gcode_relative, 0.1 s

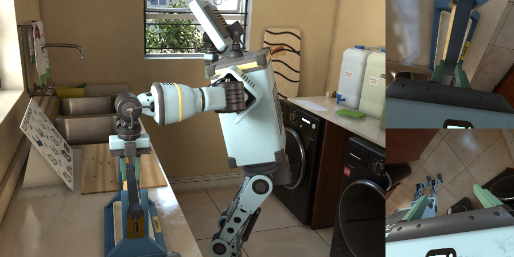R 248 -376 294, 0 0 -100, 0 -100 0, 110. L 238 756 187, -1 0 -100, -89 -45 1, 27. Base. Camera -174 1678 666, 23 -92 -31, -97 -25 3

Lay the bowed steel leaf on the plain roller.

T2 G91 G1 X-0.1 Y-0.6 Z-0.3 A0.0 B0.0 C0.0 S0.0
